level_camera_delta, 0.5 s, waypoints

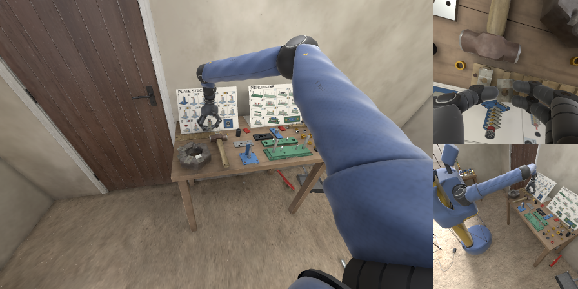R -48 523 833, -2 100 -1, -94 -3 -34, 23, tips 0 -25 158, 15 21 160, -15 21 160. Base. Head -14 38. Camera 1379, 0 62 78, 100 0 0

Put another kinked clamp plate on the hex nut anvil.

R498464469500401500485t500504498i500498499m500498499 B500500500
